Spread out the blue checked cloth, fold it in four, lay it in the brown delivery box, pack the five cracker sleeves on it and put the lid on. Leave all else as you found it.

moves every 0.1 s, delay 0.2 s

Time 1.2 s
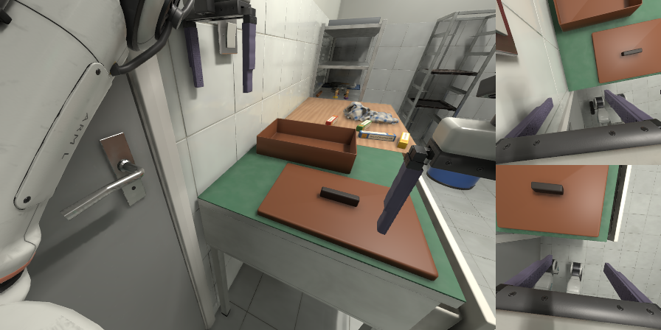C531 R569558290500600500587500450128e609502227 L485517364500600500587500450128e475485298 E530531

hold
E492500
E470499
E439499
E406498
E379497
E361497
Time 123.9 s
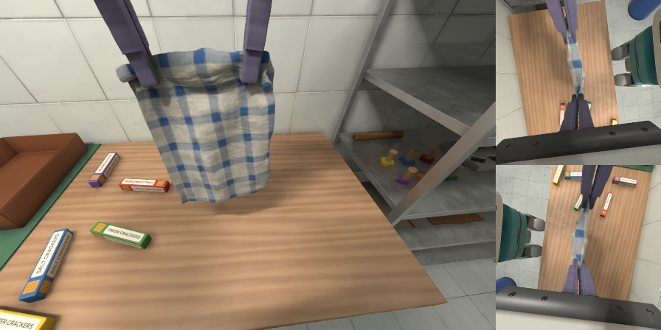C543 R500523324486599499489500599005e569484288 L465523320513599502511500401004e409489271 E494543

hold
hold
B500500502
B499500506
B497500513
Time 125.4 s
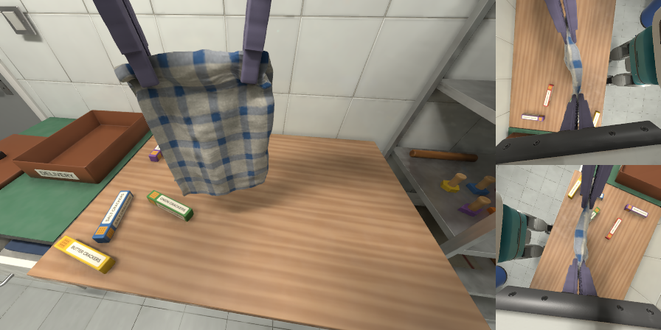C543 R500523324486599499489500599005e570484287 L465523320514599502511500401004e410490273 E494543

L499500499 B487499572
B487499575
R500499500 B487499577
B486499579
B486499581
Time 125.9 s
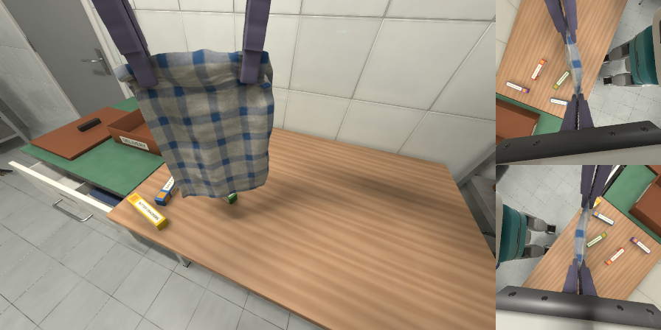C543 R500523324486599499489500599005e571484287 L465523320514599502511500401004e410490274 E494543

L500499499500499500500 B486499582
B486499583
B485499583
B486499582
B486499580
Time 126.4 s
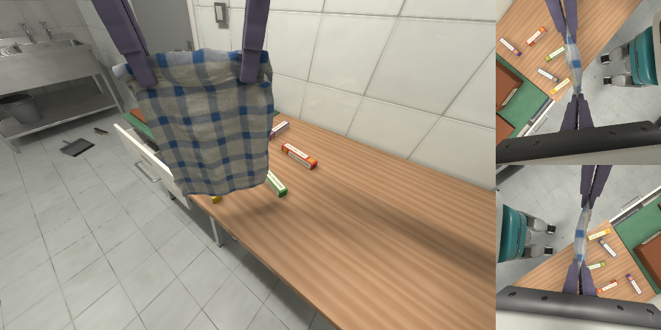C543 R500523324486599498489500599005e570484286 L464523320514599502512500401004e411490274 E494543

B486499579
B486499577
B487499575
B488499571
B489499567
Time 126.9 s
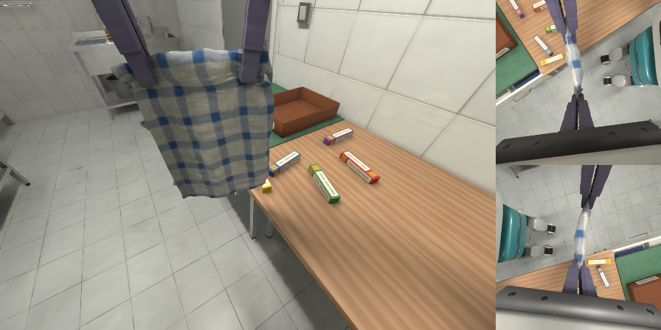C543 R500523324486599499489500599005e570484287 L465523320514599502512500401004e410490274 E494543

B489499563
R501500500 B490499559
B490500555
L501500500 B491500549
B492500543
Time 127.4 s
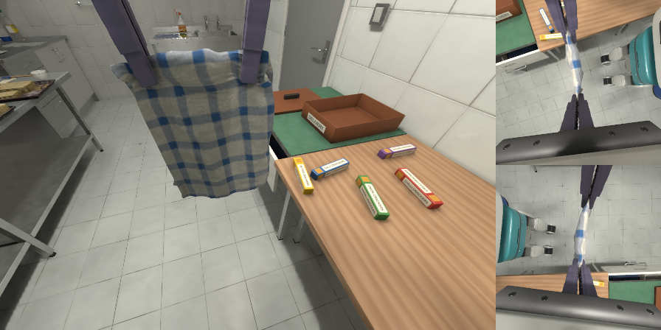C543 R500523324486599499489500599005e570484287 L465523320514599502512500401004e410490273 E494543

R501500500 B494499538
L501500501 B495499532
B496500525
R501500500 B497500519
B498500513
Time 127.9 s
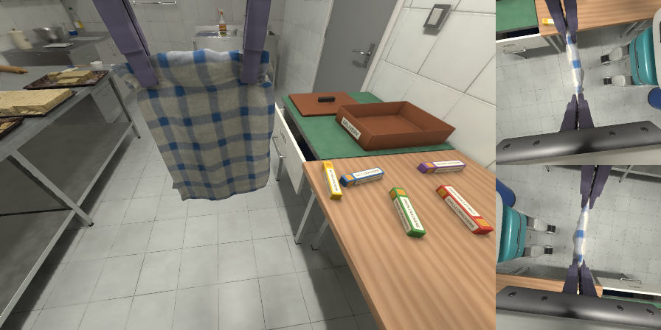C543 R500523324486599499489500599005e569484287 L465523320514599502512500401004e409490272 E494543

R501500500 L501500500
B502500501
L501500500500501500500 B507500500
L500500501 B514500500
B521500500
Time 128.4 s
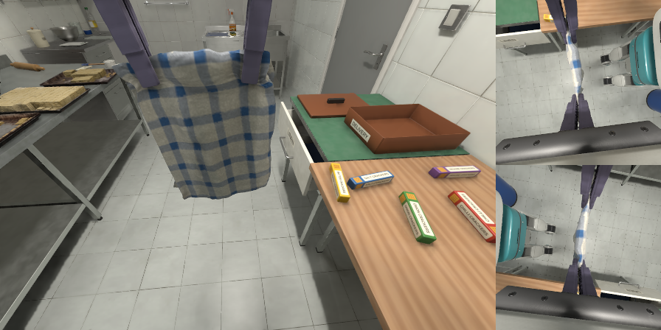C543 R500523324486599499489500599005e569484288 L465523320514599502512500401004e409490271 E494543

B528500500
B534500500
B540500500
B546500500
B551500500
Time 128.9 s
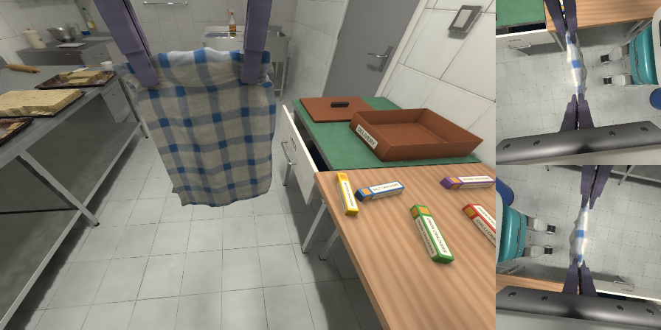C543 R500523324486599499489500599005e569484286 L465523320514599502510500401004e409490269 E494543

B555500500
B559500500
B562500500
B565500500
B568500500
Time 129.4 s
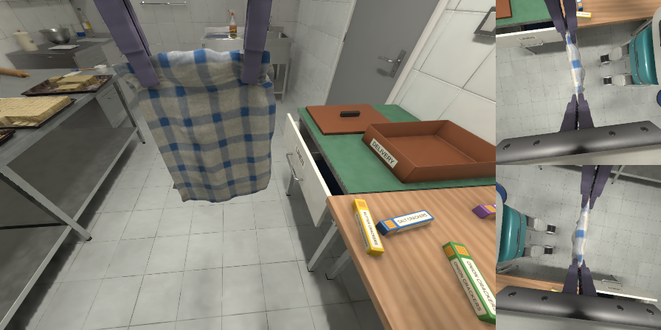C543 R500523324486599499489500599005e569484288 L465523320514599502511500401004e409490271 E494543

B570500500
B570500500
B571500500
B571500501
B569500501
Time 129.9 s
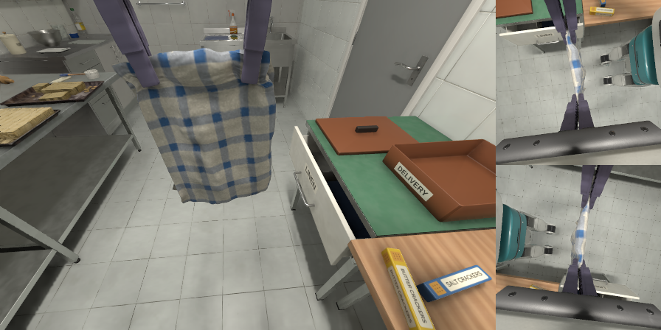C543 R500523324486599499489500599005e569484284 L465523320514599502511500401004e410490267 E494543

B567500500
B566500500
B563500500
B560500500
B555500500
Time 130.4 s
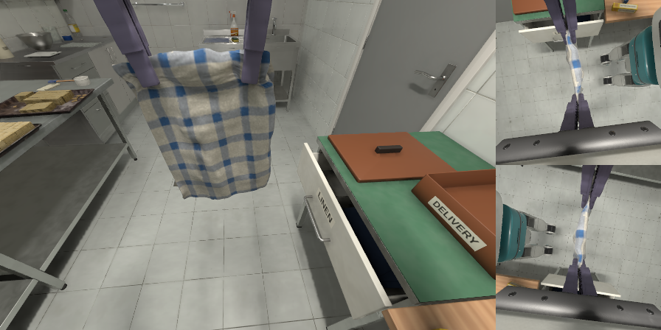C543 R500523324486599499489500599005e569484284 L465523320514599502510500401004e409490267 E494543

B551500500
B546500500
B540500500
B534500500
B528500500
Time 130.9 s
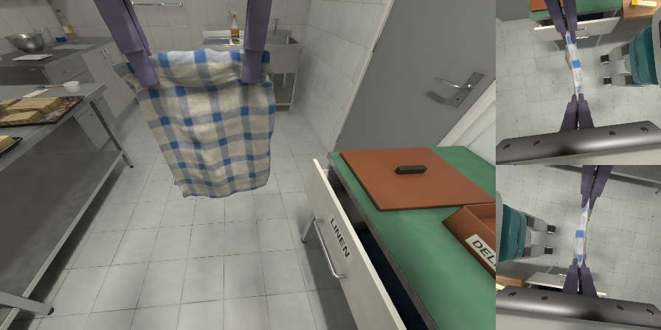C543 R500523324486599499489500599005e569484285 L465523320514599501510500401004e409490268 E494543

B522500500
B516500500
B509500500
B503500499
B501500495
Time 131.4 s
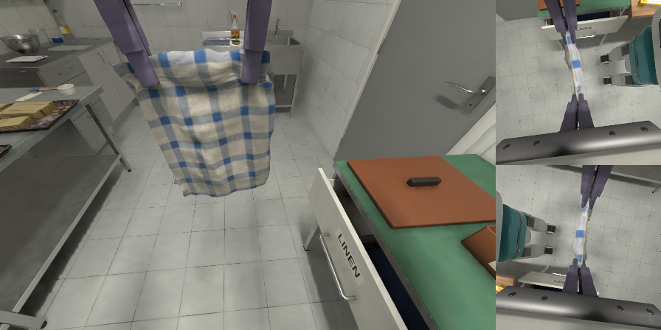C543 R500523324486599498489500599005e569484287 L465523320514599501510500401004e409490270 E494543

B502500489
B504500481
B505500474
B507500468
R501500500 L501500500 B508500462
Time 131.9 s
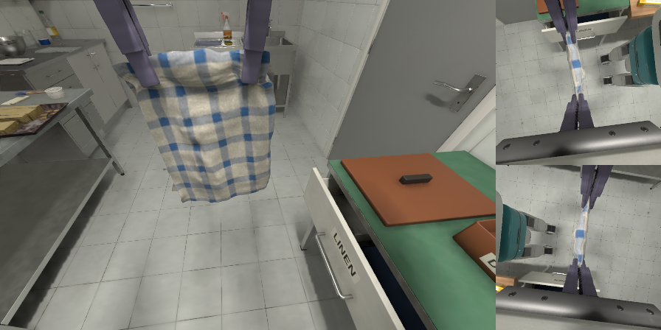C543 R500523324486599499489500599005e569484288 L465523320514599502511500401004e409490271 E494543

B509500456
R501500500 B510500450
B512499445
R501500500 B513499440
B513499435
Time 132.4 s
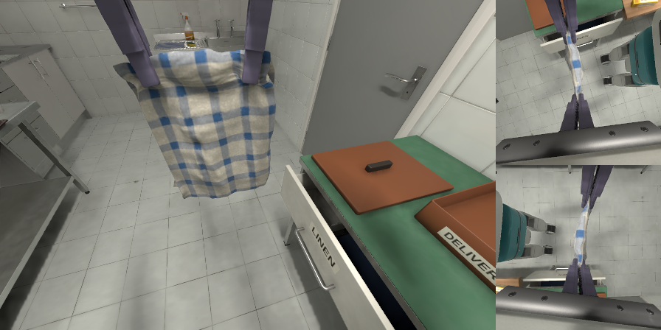C543 R501523324486599499489500599005e567484289 L465523321514599502511500401004e408490268 E494543

L501500500 B514499431
B515499428
R501499500 B515499425
B515499422
B516499420
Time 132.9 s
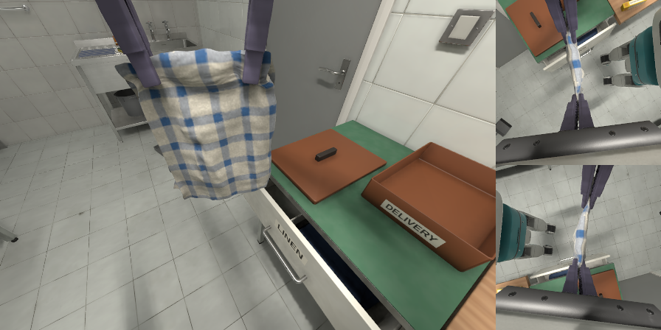C543 R501523324486599499489500599005e567484289 L465523321514599502511500401004e408490267 E494543

B517499419
B517499418
B517499418
B517498418
B516498419
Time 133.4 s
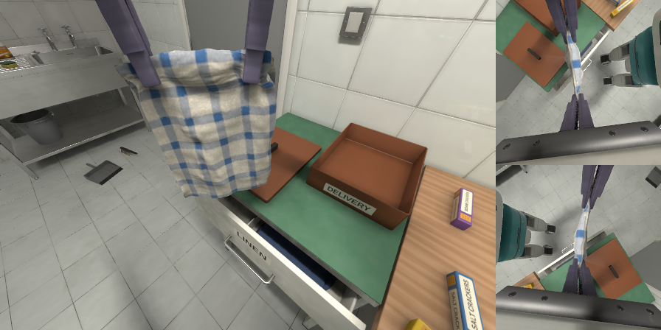C543 R501523324486599499489500599005e567484289 L465523321514599501511500401004e408490267 E494543

B516499420
B516499422
B515499425
B514499429
B514499432
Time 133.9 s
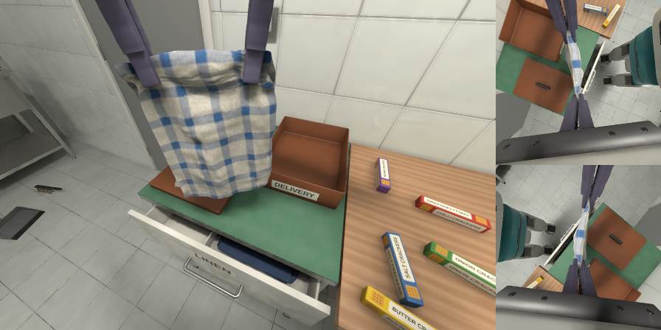C543 R501523324486599499489500599005e569484288 L465523321514599501511500401004e410490271 E494543

B513499436
B512500441
B511500446
R499500499 B510499451
B509499457
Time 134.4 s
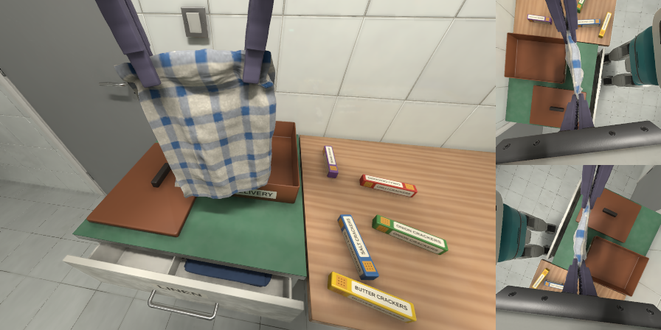C543 R501523324486599499489500599005e568484289 L465523321514599501511500401004e408490268 E494543

R500500500 B508500463
B506500469
L498499499 B505500475
L499499499 B504500482
R499500500 B502500489
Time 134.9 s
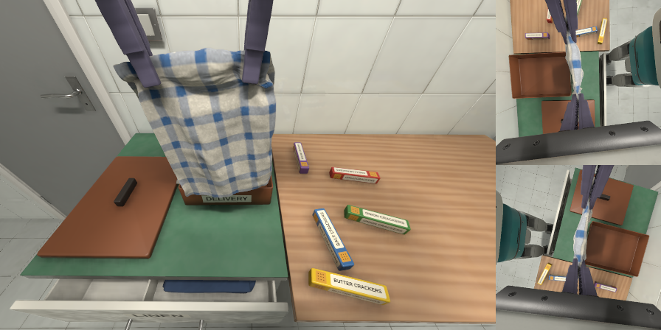C543 R501523324486599499489500599005e569484288 L465523321514599501511500401004e409490271 E494543

L499500500
hold
hold
hold
hold
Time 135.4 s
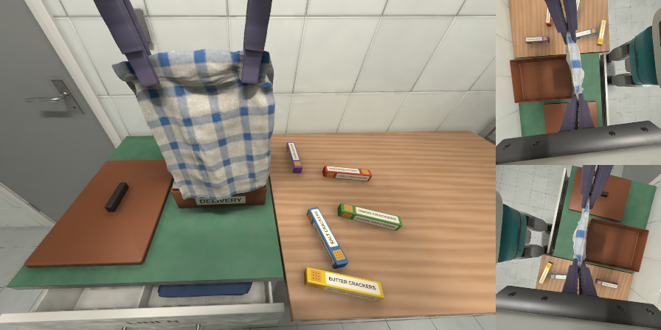C543 R500523324486599499489500599005e569484288 L465523320514599502511500401004e409490271 E494543

E498500
E482501
E456502
E434504
E430504
